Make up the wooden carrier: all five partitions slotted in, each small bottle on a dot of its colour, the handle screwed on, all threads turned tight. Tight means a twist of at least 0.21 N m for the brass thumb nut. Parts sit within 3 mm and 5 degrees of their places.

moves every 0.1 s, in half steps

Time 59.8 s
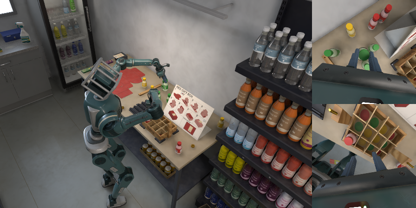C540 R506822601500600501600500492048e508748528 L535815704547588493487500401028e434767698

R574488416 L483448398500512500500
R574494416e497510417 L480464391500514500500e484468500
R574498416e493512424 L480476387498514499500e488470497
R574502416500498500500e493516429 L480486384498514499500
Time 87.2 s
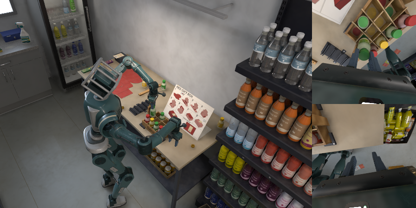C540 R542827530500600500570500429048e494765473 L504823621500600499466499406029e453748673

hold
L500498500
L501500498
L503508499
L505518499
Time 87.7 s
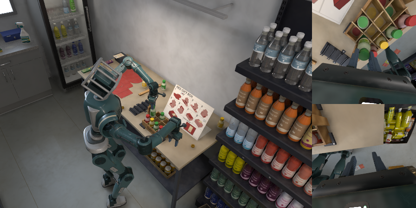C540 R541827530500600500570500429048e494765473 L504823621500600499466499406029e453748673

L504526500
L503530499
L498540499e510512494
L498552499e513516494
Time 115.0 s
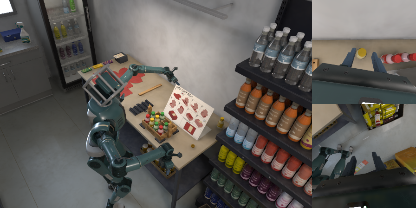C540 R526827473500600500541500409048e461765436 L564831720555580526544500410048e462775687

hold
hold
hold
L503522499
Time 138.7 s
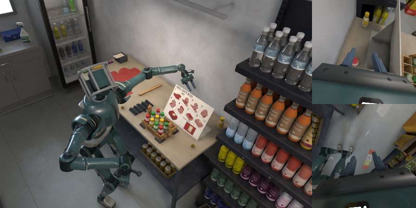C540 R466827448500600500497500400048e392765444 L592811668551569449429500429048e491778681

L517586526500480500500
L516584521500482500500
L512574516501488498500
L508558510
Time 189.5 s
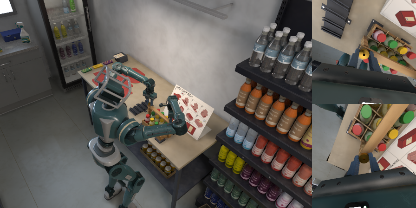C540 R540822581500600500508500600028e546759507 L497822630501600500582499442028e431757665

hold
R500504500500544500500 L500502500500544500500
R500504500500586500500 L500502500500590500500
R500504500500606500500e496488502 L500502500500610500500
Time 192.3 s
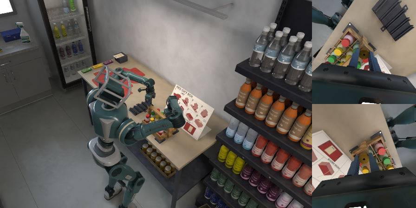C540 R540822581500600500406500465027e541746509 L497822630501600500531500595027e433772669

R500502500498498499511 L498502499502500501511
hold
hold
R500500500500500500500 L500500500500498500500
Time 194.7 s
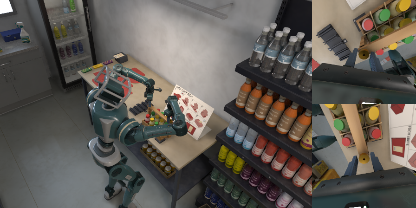C540 R540822581500600500578500562038e546761507 L497822630500600500498500400038e432762667

R500500500500392500500 L500500500500392500500
R499498502500392500500 L500500500500392500500
R500500500500392500500 L500500500501390498500
R500502500499392502500e503508499 L500500500501390498500
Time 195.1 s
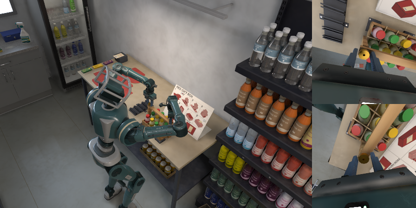C540 R540822581500600500502500600038e547763507 L497822630501600500577500436038e432759666

R500500500500390500500 L500500500500392500500
R500500500500392500500 L500498500500392500500
R500502500500392500500e503508499 L500500500500392500500e499478490
R500500500499392502500 L500500500500392500500
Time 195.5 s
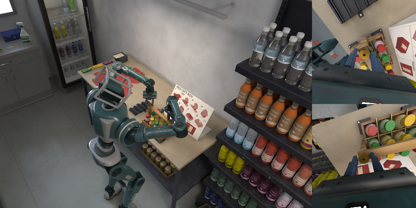C540 R540822581500600500431500572038e547765507 L497822630500600500600500508038e432755664

R500500500499398502500 L500498500500398500500
R500500500500436500500 L500500500498436499500
R500500500500474500500 L500502500500476500500
L500500500500496500500
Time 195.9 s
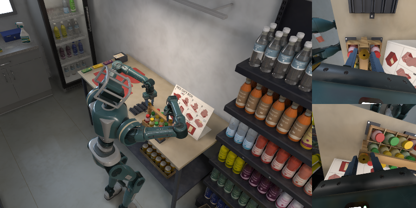C540 R540822581500600500408500540038e548767507 L497822630500600500589500545038e431753663

R500500500500500500462 L500498500500500500462
hold
hold
hold
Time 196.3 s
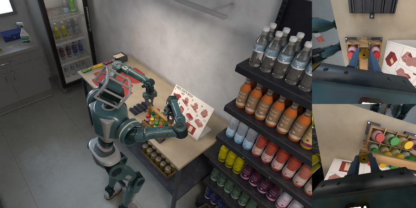C540 R540822581500600500408500540027e548767507 L497822630500600500589500545027e431753663

hold
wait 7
R499500502500544500500e498490499 L498500499500544500500
R499500502500588500500 L498500499500588500500
R499500502500608500500 L498500499500606500500
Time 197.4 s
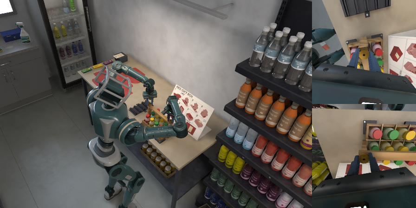C540 R540822581500600500425500566027e547765507 L497822630500600500599500517027e431754664

R500500500500608500500 L499500497500608500500
R500500500501608498500e497488501 L499500497500610500500e501514505
R499500502501608498500 L499500497500610500500
R499500502500608500500 L498500499500610500500
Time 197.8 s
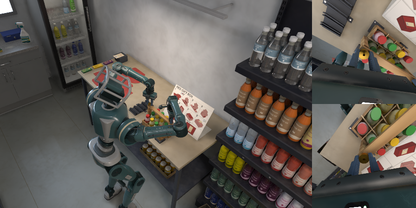C540 R540822581500600500483500599027e547764507 L497822630501600500587499451027e431758666

R499500502500608500500e496488502 L498500499500610500500
R500500500499608497500 L499500497502608501500
R500500500498610499500 L499500497502608501500
R500500500498608499500 L499500497500610500500e501508503
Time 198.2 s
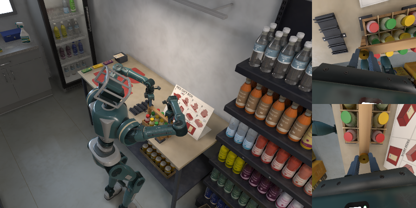C540 R540822581500600500558500581027e546762507 L497822630501600500527500404027e432762667

R500500500500608500500 L499500497500610500500
R500500500500608500500e495482501 L499500497502610501500
R500500500498610499500 L499500497502610501500
R500500500498608499500 L499500497502610501500
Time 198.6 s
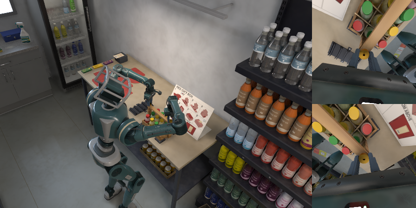C540 R540822581500600500600500507027e546758507 L497822630501600500443500418027e432764667

R500500500500608500500 L499500497502610501500
R500500500500608500500 L499500497500610500500
R500500500498610499500e494482503 L499500497500610500500
R500500500498610499500 L499500497500610500500e502508501
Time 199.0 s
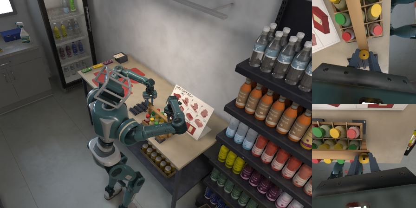C540 R540822581500600500575500434027e545756507 L497822630501600500402501483027e432767668

R500500500498608499500 L499500497500610500500
R500500500498608499500 L499500497502610501500
R500500500498608499500 L499500497502610501500
R500500500498610499500e493480505 L499500497500610500500
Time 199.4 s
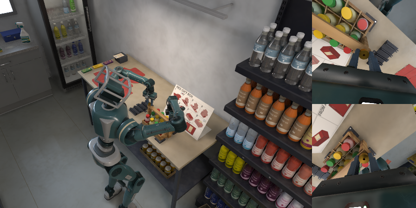C540 R540822581500600500507500400027e544753508 L497822630501600500418501557027e432770668

R500500500498610499500 L499500497499610502500
R500498500498608499500 L499500497499610502500e503504499
R500498500498608499500 L499500497500610500500
R500498500498608499500 L499500497502610501500
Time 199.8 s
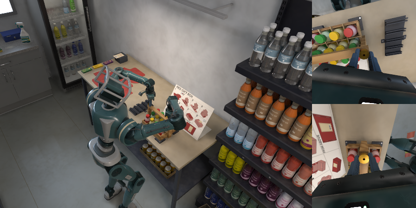C540 R540822581500600501434500425027e542750508 L497822630501600500483500598027e432771669

R500498500498602499500e489478507 L499500497501602503500
R500498500498566499500 L499500497500566500500
L499500497500526500500
hold
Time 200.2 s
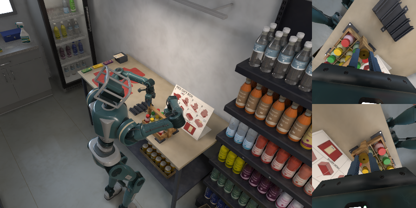C540 R540822581500600500407500464027e541747509 L497822630501600500531500595027e433773669

hold
R500498500500500500511 L499500497500500500511
hold
hold
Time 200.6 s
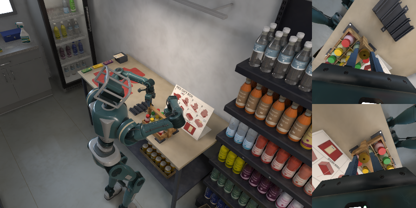C540 R540822581500600501407500464037e541747509 L497822630501600500531500595035e433773669

hold
R500502500498492499500 L500500500500492500500
R500502500500454500500 L500500500500454500500
R500500500499412502500 L500500500500414500500e501490498
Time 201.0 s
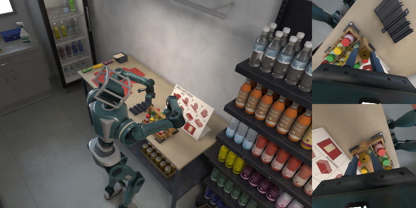C540 R539822581500600500412500452038e541747509 L497822629501600500518500598038e433772669

R501500498499392502500 L500500500500392500500
R500500500500388500500 L500498500500386500500
R500500500500386500500 L499500502500386500500
R500500500500386500500e505514496 L502500501500386500500e499486497
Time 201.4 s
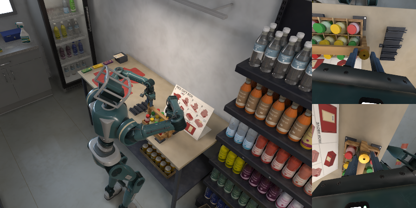C540 R540822581500600500463500407038e543752508 L497822629500600500451500587038e433770669

R500500500500386500500 L500500500500386500500
R500500500500386500500 L500500500500386500500
R500500500500386500500 L500500500500386500500
R500502500499386502500e505512499 L500500500500386500500
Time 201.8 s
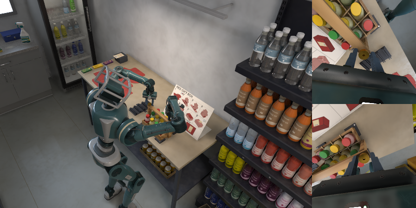C540 R540822581500600500552500415038e544755508 L497822630500600500401500513038e433768668

R500500500499386502500 L500500500501386498500
R500500500500386500500 L500500500501386498500e497482498
R500500500502386501500 L500500500500386500500
R500500500502386501500 L500500500500386500500
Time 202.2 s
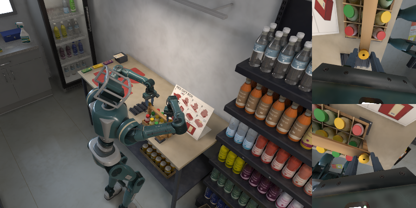C540 R540822581500600500598500481038e546758507 L497822630500600500423500436038e432765668

R500500500500386500500e503510499 L500500500500386500500
R500500500500386500500 L500500500501386498500
R499500502500386500500 L500498500501386498500e498482496
R500500500500386500500 L500498500500386500500
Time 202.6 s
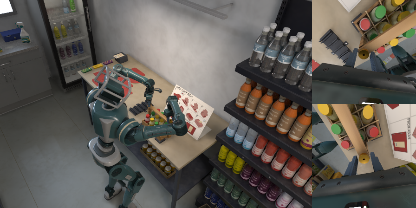C540 R540822581500600500581500559038e546761507 L497822630500600500495500400038e432762667

R500500500500386500500 L500500500498386499500
R500500500499386502500e502508501 L500500500500386500500
R500500500499386502500 L500500500500386500500e500478493
R500500500500386500500 L500500500501386498500
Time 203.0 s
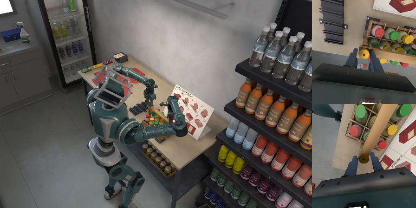C540 R540822581500600500522500598038e547763507 L497822629500600500562500421038e432759666

R500500500500386500500 L500500500501386498500
R500500500500386500500 L500500500500386500500
R500500500500386500500e501506498 L502500501500386500500
R500500500500390500500 L500500500500390500500
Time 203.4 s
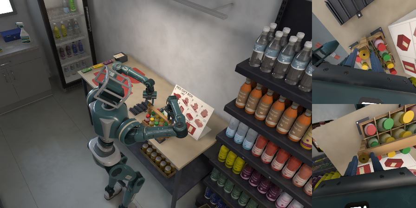C540 R540822581500600500435500576038e547765507 L497822630500600500600500503038e432755665

R500502500500416500500 L500500500498416499500
R500502500500446500500 L500502500498446499500e499486495
R500502500500474500500 L500502500500474500500
hold
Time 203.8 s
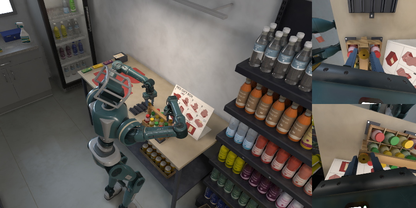C540 R540822581500600500409500542038e548767507 L497822630501600500590500544038e431753663

hold
R500500500500502500462 L499500502500502500462
hold
R500500500500500500500 L500500500500500500500
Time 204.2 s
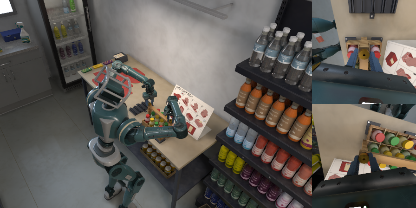C540 R540822581500600500409500541028e548767507 L497822630500600500589500545029e431753663

hold
hold
hold
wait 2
R500500500500544500500 L498500499500544500500
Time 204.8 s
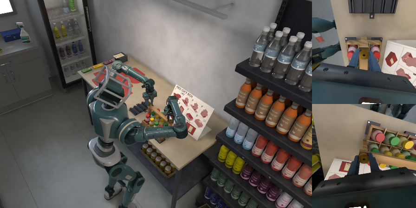C540 R540822581500600500410500543027e548767507 L497822630500600500590500543027e431753663

R500500500500588500500e497488501 L499500497500588500500
R500500500500606500500 L499500497500608500500
R500500500500608500500 L499500497500608500500
R499500502500608500500 L499500497500610500500
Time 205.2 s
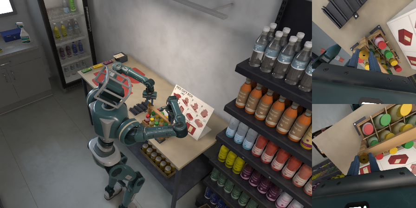C540 R540822581500600500465500594027e547765507 L497822630501600500595499469027e431757665

R499500502500608500500e497488501 L498500499500610500500
R499500502500608500500 L499500497502610501500
R499500502500610500500 L499500497502610501500
R500500500500610500500 L499500497499610502500e503510502
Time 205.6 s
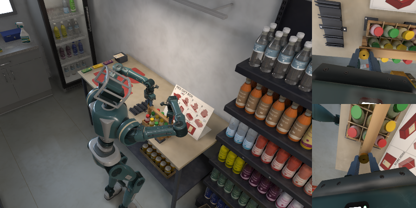C540 R540822581500600500541500591027e547763507 L497822630501600500545499411027e432761667

R499500502500608500500 L499500497501610503500
R499500502498608499500e496484502 L499500497502610501500
R499500502498608499500 L498500499500610500500
R499500502498608499500 L499500497502610501500
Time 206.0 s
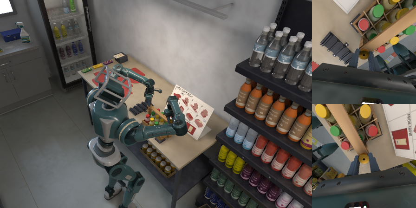C540 R540823581500600500594500535027e546761507 L497822630501600500469500405027e432763667

R499500502500608500500e496486502 L499500497502610501500
R500500500500608500500 L499500497502610501500
R500500500500608500500 L499500497500610500500
R500500500498610499500 L499500497500610500500
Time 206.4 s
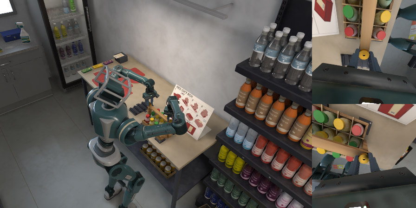C540 R540823581500600500595500468027e546758507 L497823630501600500416500446027e432766668

R500500500498608499500e493482505 L498500499502610501500e502506501
R500500500498608499500 L498500499502610501500
R500500500498610499500 L499500497502610501500
R500500500498610499500 L499500497500610500500
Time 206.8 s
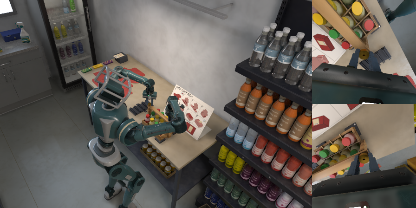C540 R540823581500600500544501410027e544755507 L497823630501600500402501521027e432768668

R500500500498608499500e493480505 L499500497500610500500
R500500500498608499500 L499500497502610501500
R500500500498608499500 L499500497502610501500e503502499
R500498500498608499500 L499500497501610503500
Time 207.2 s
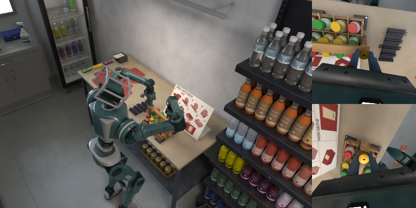C540 R539823581500600501459501409027e543752508 L497823630501600500454501589027e432770669

R500498500498608499500 L499500497501610503500
R500498500498610499500 L499500497502610501500
R500498500498602499500e489476510 L499500497502604501500
R500498500498564499500 L499500497502568501500
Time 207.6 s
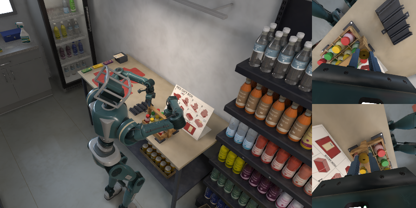C540 R539823581500600501408500460027e541748509 L497823630501600500526500597027e433772669

R501498498498526499500
hold
hold
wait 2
R500498500498498499511 L499500497500502500511
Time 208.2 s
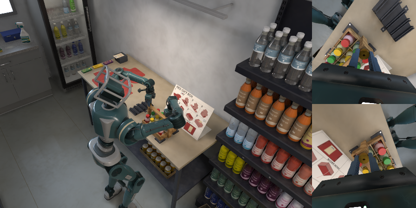C540 R539823581500600501406500465027e541747509 L497823630501600500531500595027e433773669

hold
L499500497502500501500
hold
R500502500499478502500 L501500503500476500500
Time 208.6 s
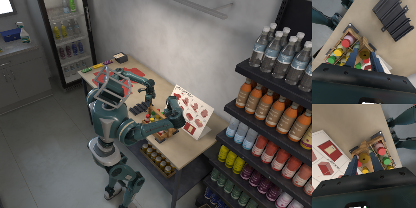C540 R540822581500600500407500463038e541747509 L497823629500600500530500595038e433773669

R500502500499436502500 L499500502500434500500
R501500498500404500500 L500500500500404500500e498488499
R501500498500392500500 L501500498500394500500
R500500500500392500500 L500500500500392500500
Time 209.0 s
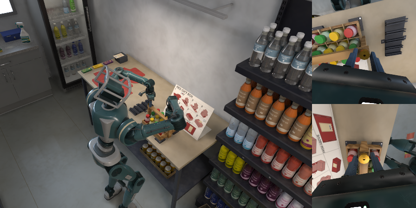C540 R540822581500600500443500418038e543751508 L497823629500600500473500596038e433771668

R500500500499392502500e506514497 L500500500500392500500
R500500500500392500500 L500500500500392500500
R500500500500390500500 L500500500501390498500
R500502500500392500500 L500500500501390498500e497484498
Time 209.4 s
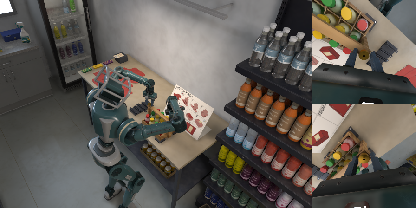C540 R540822581500600500527500404038e544754508 L497823629500600500408500540038e433769668

R500500500499392502500 L500500500500392500500
R500500500499392502500e504510498 L500498500500392500500
R499500502502392501500 L500498500500392500500
R499500502502392501500 L500500500499392497500
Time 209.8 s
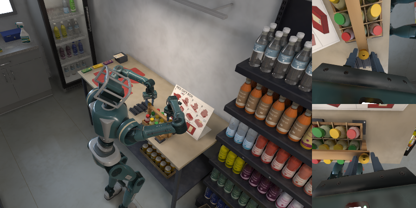C540 R540822581500600500582500442038e545757507 L497822629500600500404500473038e433766668

R498500499500390500500 L500502500501392498500
R500500500500390500500e503508499 L501500503500392500500
R500500500500392500500 L502498501500392500500
R500500500500392500500 L500500500500390500500e498482496
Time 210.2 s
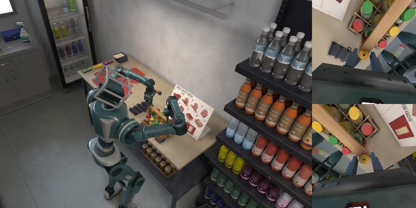C540 R540822581500600500596500527038e546760507 L497822630500600500460500408038e432765667

R500500500500392500500 L498502499500392500500
R500500500500392500500 L500500500501392498500
R500500500499392502500e502508501 L500500500501392498500
R500500500499392502500 L500498500500392500500
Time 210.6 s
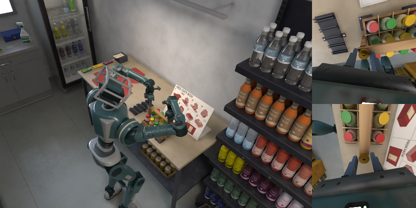C540 R540822581500600500549500587038e547762507 L497823630500600500536500407038e432761667

R500500500500392500500 L500498500498392499500
R500500500500392500500e503508499 L500500500500390500500e499480495
R500500500500392500500 L500500500500392500500
R500500500500392500500 L500500500500392500500
